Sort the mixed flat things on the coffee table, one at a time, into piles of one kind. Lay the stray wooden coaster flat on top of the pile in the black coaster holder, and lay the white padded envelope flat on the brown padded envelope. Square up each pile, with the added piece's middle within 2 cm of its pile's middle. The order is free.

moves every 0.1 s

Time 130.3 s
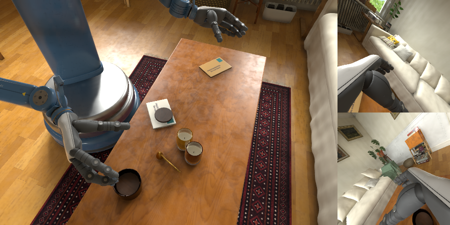C552 R463639324596528491492497400136t521485675i530648677m506649678r482650673l460647646e305621393 L572637470554531422420492441136t521515675i530352677m506351678r482350673l460353646e444593576

R501502500 L501502500
Ri499500500m500498500
Ri497500500m500473498r500485502l500497502
Ri494500500m501437479r501441491l502469509 L501502499
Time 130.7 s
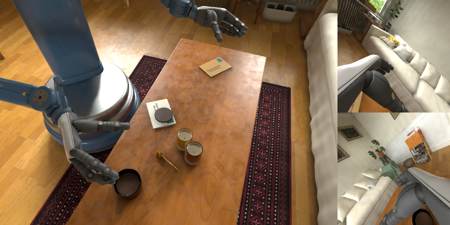C552 R463639324596528491492497400133t521485675i528648677m506629677r482638674l460644648e305621393 L572637470554531422420492441136t521515675i530352677m506351678r482350673l460353646e443593576

Ri493500499m502424446r502417458l509424494
R501501499m503448440r503433425l510416454
Rm502480459r502471437l506449436
Rm501496485l501487453
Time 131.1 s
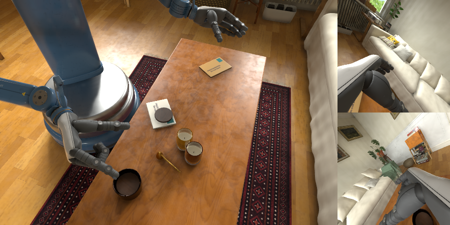C552 R463639324596528491492497400097t521484675i522643678m509562613r485557599l470553598e305621393 L572637469554531422420492441136t521515675i530352677m506351678r482350673l460353646e443593576

Rm500499491r501500493l500501482
Ri500501500r500500497l501501493
R503505505500500501500t500503501i500498500l501501495
R505508513500499503500t500507501i500494500
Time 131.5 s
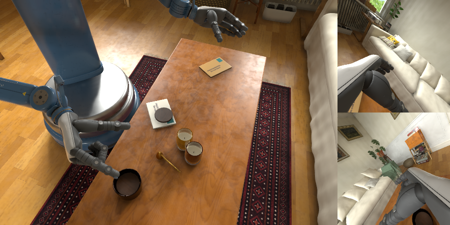C552 R463640325595529491492497400094t522486676i522641678m509562606r486557594l470555585e305621393 L572637469554531422420492441136t521515675i530352677m506351678r482350673l460353646e443593576

R507513525499499506500t500510501i500491500
R509517534498499508500t500510501i500491500e496502509
R511522545498498510500t500510500i500491500e497503511
R514525554499496512500t500510500i500490500e499504511
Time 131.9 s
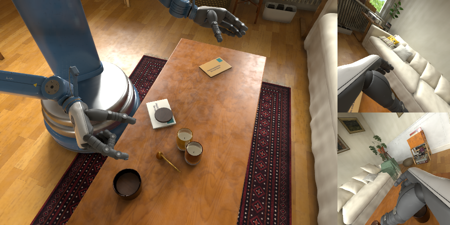C552 R466647340592539492494494400074t522500677i522629678m509562606r486557594l470555585e306622396 L572637469554531422420492441136t521515675i530352677m506351678r482350673l460353646e443593576

R515528561499495514500t500510500i500490500e502505512
R515528563499495515500t499510500i499490500e505505512
R515528563499494515500t499511500i499490500e508504510
R516528562500493516500t500510500i500495500e511504509
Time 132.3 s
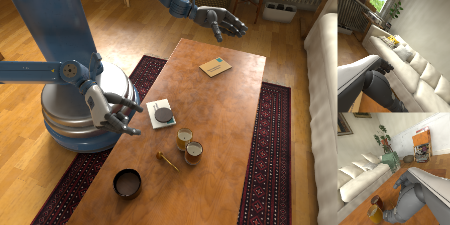C552 R472658365582556497503492400054t521514677i521615678m509562606r486557594l470555585e311624401 L572637469554531422420492441136t521515675i530352677m506351678r482350673l460353646e443593576

R517529561500492517500t500499500i500499500e516504508
R518530560501491517500t501509499i501488499m500500497r500501498l501501498e519504507
R519529556501490517500t500500499i500498500m500500499r500501500l501500500e522503505
R519527550501490516500t500503500m500500501l500500501e524503505
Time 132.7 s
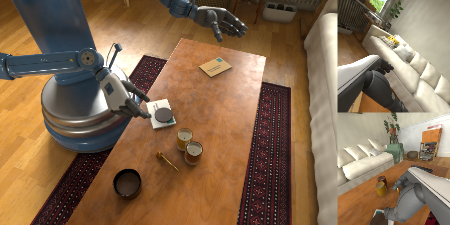C552 R478670389567574506515494401046t521518676i522610678m509562604r486557593l470555584e320626405 L572637469554531422420492441136t521515675i530352677m506351678r482350673l460353646e443593576

R518525541501491514500r500500501e524501503
R517523533501492512500t500502500i500502500m500500501e522500502
R515517522501494510500t500501500e518499500
R511513515501496507500e513500500
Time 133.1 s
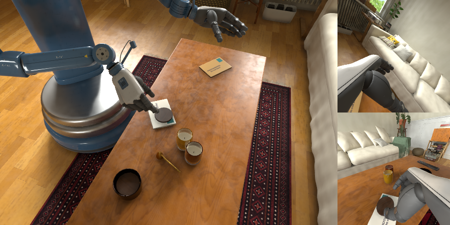C552 R483678402555583512525498403047t521519677i521613678m509562606r486557594l469555585e332627407 L572637469554531422420492441136t521515675i530352677m506351678r482350673l460353646e443593576

R507508507500497504500
R503505503500498502500 L501502500
hold
hold
